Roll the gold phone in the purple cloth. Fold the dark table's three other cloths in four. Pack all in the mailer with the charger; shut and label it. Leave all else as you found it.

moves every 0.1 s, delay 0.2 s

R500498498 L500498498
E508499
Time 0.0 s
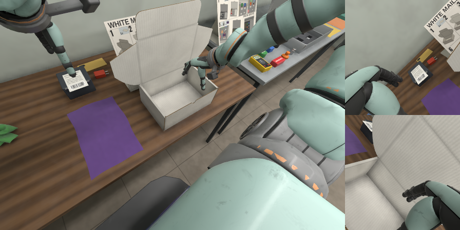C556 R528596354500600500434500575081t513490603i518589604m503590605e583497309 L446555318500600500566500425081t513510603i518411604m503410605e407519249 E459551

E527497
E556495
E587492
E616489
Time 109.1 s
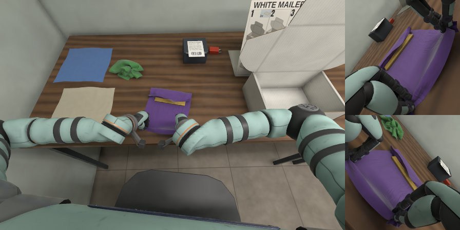C561 R505633306500600500493500600000t512538604i518543606m502539606e582586291 L471639312500600502462502407000t512470605i518459605m503461606e388584280 E506554

Lt505464480i497523487m502513492
Lt505464479i497524486
hold
L500502499
hold
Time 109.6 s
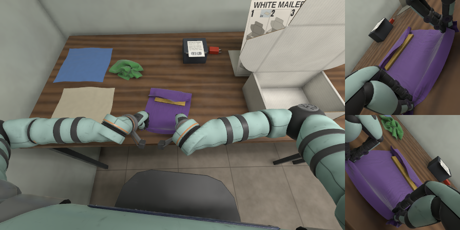C561 R505633306500600500493500600000t512538604i518543606m502539606e582586290 L471639312500600502462502407000t512469605i518460605m503462605e388584280 E506554

L500501499
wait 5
L500502499
hold
L500501499
hold
hold
hold
R500498499 L500499499
R500497500 L500497500
R501495500 L501492501499500500500
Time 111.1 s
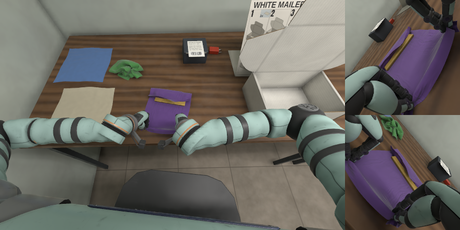C561 R505633306500600500493500600000t512538604i518543606m502539606e582586290 L471639312500600502462502407000t512468604i518460605m503462605e388584280 E506554

R501493501 L501487502
R501491502 L501483504
R502489504 L502481505
R502488505 L502481506499500500500
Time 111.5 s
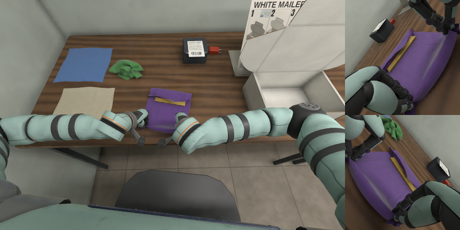C561 R506631307500600500493500600000t512538604i518543606m502539606e582585291 L471634314500600501462501407000t512468604i518460605m503462605e388581281 E506554

R502488506 L502481508
R502487508 L502482509
R502485510 L502482510
R502484512e502486507 L503483512
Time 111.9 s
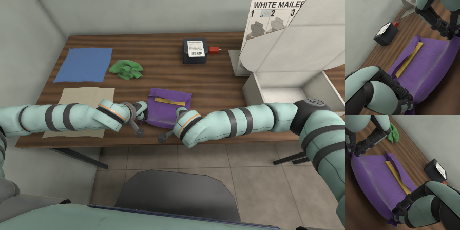C561 R506625311500600500493500600000t512538604i518543606m502539606e583582292 L471625318501600500462500407000t512468604i518460605m503462605e388577285 E506554

R503483514 L503483514
R504484516 L503484515
R503484516 L504486516
R503486517 L504488517
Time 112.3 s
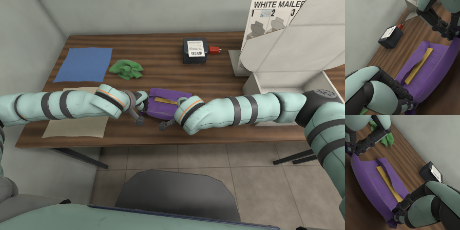C562 R507619317500600500493500600000t512538604i518543606m502539606e584576295 L472619324500600500462500407000t512468604i518460605m503462605e390572289 E506554

R504489518 L503490517
R504492517 L504492517
R504494517501500500500 L504494517
R504495518 L504495518
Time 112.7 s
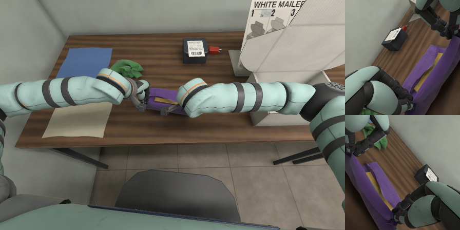C562 R509615325500600500493500600000t512538604i518543606m502539606e585572296 L474616332500600500462500407000t512468604i518460605m503462605e392569293 E506554

R504495519 L504495519
R505496520 L505496520
R505497520 L505497520
R505497520 L504497519
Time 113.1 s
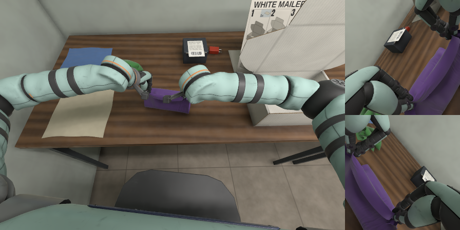C562 R510613334500600500493500600000t512538604i518543606m502539606e586570296 L475614340500600500462500407000t512468604i518460605m503462605e395569296 E506554

R505497519 L504497518
R505498518 L504498518
R504499517 L505499517e511498508
R504502517 L504502517
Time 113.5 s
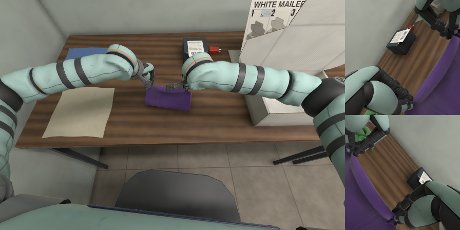C562 R512613343500600500493500600000t512538604i518543606m502539606e586569297 L477614349500600500462500407000t512468604i518460605m503462605e399569299 E506554

R505505516 L504505516
R505509516 L504509516
R504512516 L504511515
R504514515 L504513514
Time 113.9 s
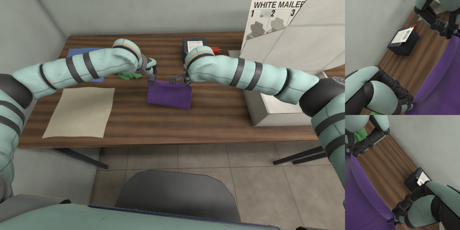C562 R514616351500600500493500600000t512538604i518543606m502539606e584570297 L479617357500600500462500407000t512468604i518460605m503462605e403570301 E506554

R504514513 L504515514
R503514512 L503515513
R502515511 L503514510
R502515510 L502514509
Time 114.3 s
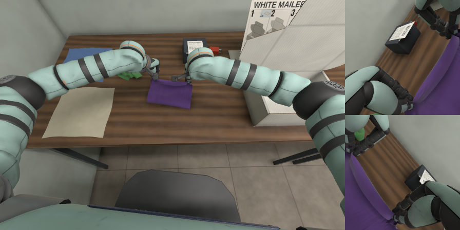C562 R515623357500600500493500600000t512538604i518543606m502539606e582573297 L480624364500600500462500407000t512468604i518460605m503462605e408573303 E506554

R502515509 L501515509
R502516508 L502516508
R502516507 L502515507
R501514504e493503501 L502513504
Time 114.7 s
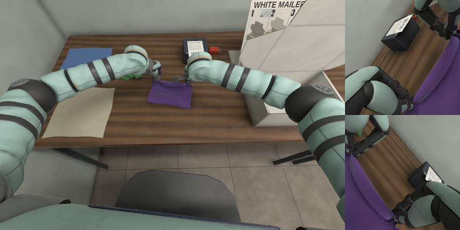C562 R516631363500600500493500600000t512538604i518543606m502539606e579576296 L481632369501600500462500407000t512468604i518460605m503462605e412577303 E506554

R501510503 L501511502
R501506502 L500507501
R501504500 L500503500
hold
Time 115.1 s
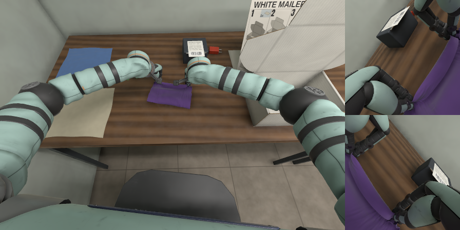C562 R516636364500600500493500600000t512538604i518543606m502539606e577577296 L481637370501600500462500407000t512468604i518460605m503462605e415579303 E506554

L500499499
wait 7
R501499501 L500498499
R501499503 L500498500
R501499505 L501497502
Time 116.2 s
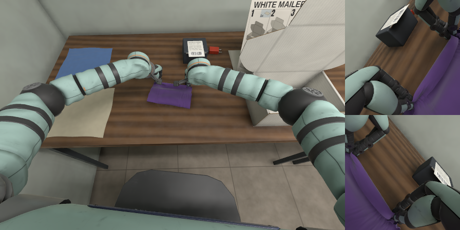C562 R516637364500600500493500600000t512538604i518543606m502539606e577577296 L481637370501600500462500407000t512468604i518460605m503462605e415580303 E506554

R502499507 L501497503
R502499507 L501498503
R501499504
L501498500
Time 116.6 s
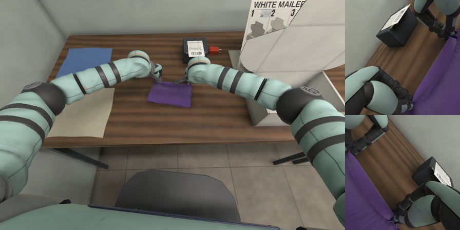C562 R517637367500600500493500600000t512538604i518543606m502539606e575577297 L481637372500600500462500407000t512468604i518460605m503462605e416579303 E506554

hold
hold
R501498500t505532481 L500498500t505466481i497522487
R501498502t503522488i498484492m502494495 L500497502t504475487i498514492m501505495
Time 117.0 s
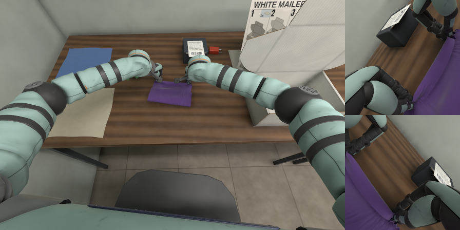C562 R517637368500600500493500600000t512538604i518543606m502539606e574577297 L481637372501600500462500407000t512468604i518460605m503462605e416579304 E506554

R501498502t501501497i499501498m501507499 L501497502t501494497i500496500m500490500
R501497502t500485501i500512500m500516499 L501498502t500508500i500490500m500480502
R501497502t500482501i500516500m499515499 L501498502t500511500i500482501m501482501
R501498502t501481501i499513499m499514499 L501497502t501514501i499483500
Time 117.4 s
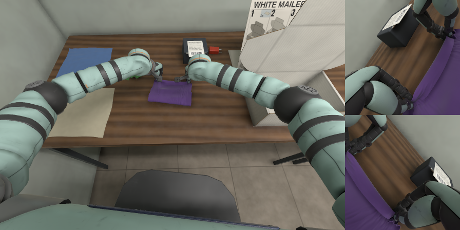C562 R517637370500600500493500600000t512537603i518547605m504546605e574577297 L482637374501600500462500407000t512467603i518456605m502454605e417579304 E506554

R501498502t500491500i500506499m500506500 L501497502t500507501i500491500m501496499
R501497502t500498500i499500500m500501500 L501498502i500498500
Ri500498501 L500498501t500499500i500502500
Lm500501500
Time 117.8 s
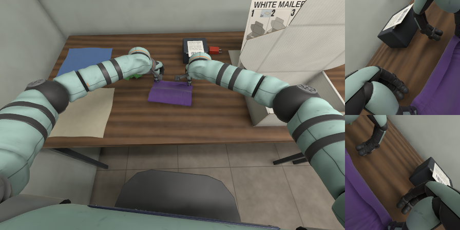C562 R517636371500600500493500600025t513520604i517558605m503557605e573576297 L482636375500600500462500407024t512479605i518442605m504443605e418578305 E506554

Rt500501500
hold
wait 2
R500494500 L501493499t500506500i500494500m500494500
R500488501 L501488500t500511500i500488500m500488500
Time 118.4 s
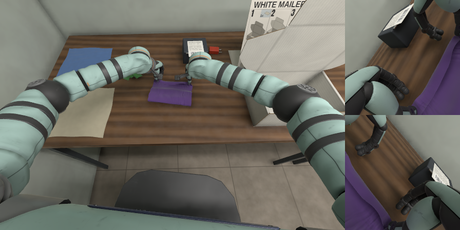C562 R517636371500600500493500600023t513521604i518557606m503557605e573576297 L482636375501600500462500407022t513478604i517443605m504444605e418578305 E506554

R501481501 L502483501500499500500t500516500i500484500m500483500
R502477500 L502480501t500518500i500482500m500482500
R502476498 L503483500500498501500t500519500i500482500m500482500
R503475496 L504487498500497501500t500517499i500485499m500484500
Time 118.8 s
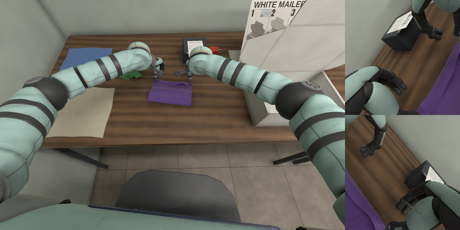C562 R518630372500600500493500600023t513521604i518557606m503557605e574573298 L482630376501600500463500407052t513492605i518428606m503428606e418576306 E506554

R506475494500499500500 L504488496500497500500
R507477491 L504489495500497500500i500495499
R508478489e514488500 L505491493500497500500
R510478487499499500500 L506491491500496500500
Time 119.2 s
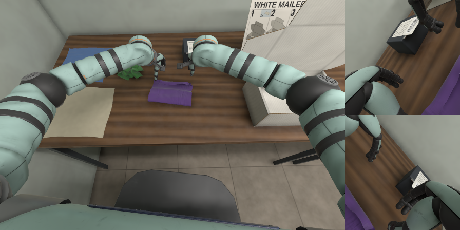C562 R520620370500600501492499600023t513521604i518557606m503557605e580569299 L484626375500600500467500405081t512509604i518413605m503412606e418574306 E506554

R511479484 L506492490500496500500
R512480482 L506493489500497500500
R514480479500499500500 L507493487500497500500e502497502
R516482477 L508494486500497500500
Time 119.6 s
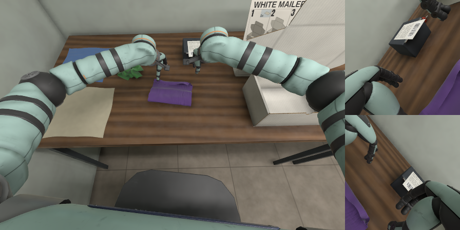C562 R524611363500600500492500600023t513521604i518557606m503557605e588564297 L486623371500600500473500404081t512509604i518411604m503412606e418574307 E506554

R517484474 L508494484500497500500
R518484472499499500500 L508495482500497500500
R519485469 L509496480500497500500
R521488467 L509497479500497501500
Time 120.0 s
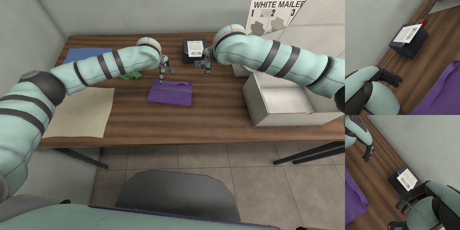C562 R532604353500600500490499600023t513521604i518557606m503557605e600560292 L490621365500600500478500403081t512509604i518411604m503412606e418574307 E506554

R522490465 L509497478500496501500
R521491466499499500500 L509497478499497500500
R516494473 L507498483499498500500
R510496482 L505498489
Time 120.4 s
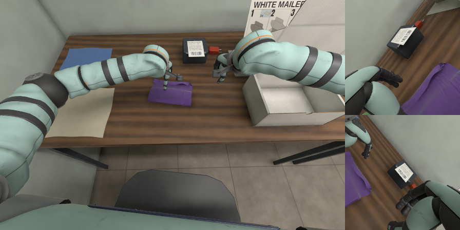C562 R541599338500600500489500599023t513521604i518557606m503557605e612556283 L494620356500600500482500402081t512509604i518412604m503412606e419575307 E506554

R504498491 L502499494500499500500
R500499497
hold
hold
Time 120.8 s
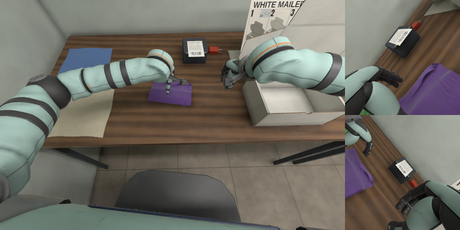C562 R544599334499600500489500599023t513521604i518557606m503557605e615555280 L495620353500600500484500401081t512509604i518412604m503412606e420576307 E506554

hold
Li499500500m500505500
Lt500501500i498500500m500525495
Li496500500m501545478
Lm502544463
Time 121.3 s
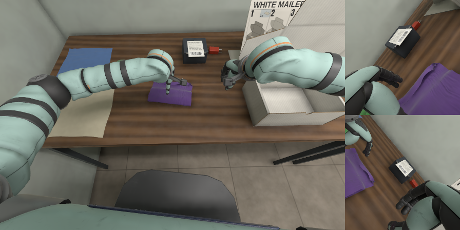C562 R544599334500600500489500599023t513521604i518557606m503557605e615555280 L495620353500600500484500401081t512510604i517411604m503419605e420576307 E506554

Li497500500m501527465
Lm500510479
Lm501502490
Li500499500m500501495
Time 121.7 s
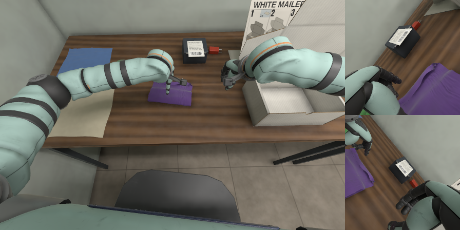C562 R544599334500600499489500599023t513521604i518557606m503557605e615555280 L495620353500600500484500401060t512510603i513412604m505463568e420576307 E506554

hold
L500501497m500500498
L500505495
L500511493501500500500
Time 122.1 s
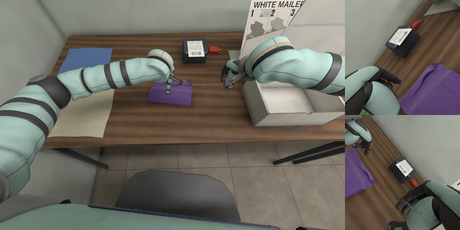C562 R544599334500600499489500599023t513521604i518557606m503557605e615555280 L495621352500600500484500401060t512510603i513412604m505463563e420576306 E506554

L501517492
L500520493501501499500
L500521495
L500521497501500500500
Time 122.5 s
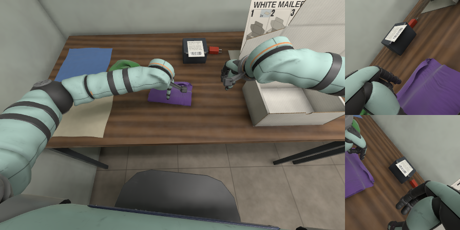C562 R544599334500600499489500599023t513521604i518557606m503557605e615555280 L496628350500600501483501401060t512510603i513412604m505463562e420581304 E506554

L500519498e503507497
L499514499
L499508499
L500503499
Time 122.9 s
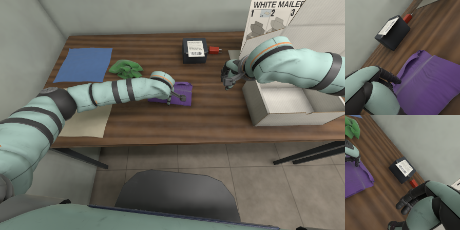C562 R544599334500600499489500599023t513521604i518557606m503557605e615555280 L496637349500600501483501401060t512510603i513412604m505463562e421584303 E506554

hold
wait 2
L499499499
L499502499
L500503499
